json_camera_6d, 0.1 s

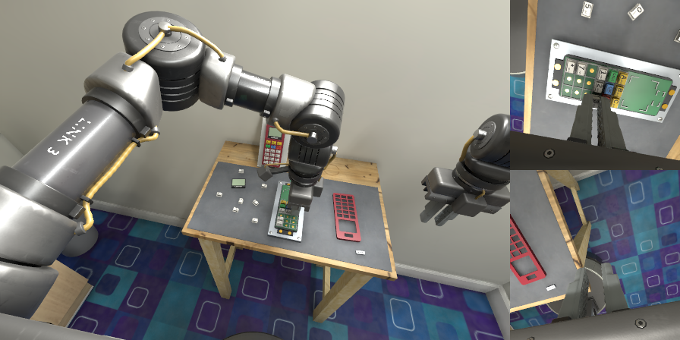R 379 101 492, 0 68 73, 96 22 -20, 18. L 103 96 583, 0 68 73, 22 -71 66, 8. Base. Camera 541, 0 -68 -73
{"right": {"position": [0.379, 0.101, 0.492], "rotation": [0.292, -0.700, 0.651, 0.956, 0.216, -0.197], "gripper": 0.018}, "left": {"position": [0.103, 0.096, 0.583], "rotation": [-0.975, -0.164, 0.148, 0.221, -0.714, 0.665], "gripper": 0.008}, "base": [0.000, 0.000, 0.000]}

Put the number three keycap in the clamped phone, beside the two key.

{"right": {"position": [0.379, 0.101, 0.492], "rotation": [0.292, -0.700, 0.651, 0.956, 0.216, -0.197], "gripper": 0.018}, "left": {"position": [0.103, 0.099, 0.588], "rotation": [-0.975, -0.162, 0.150, 0.221, -0.715, 0.664], "gripper": 0.006}, "base": [0.000, 0.000, 0.000]}
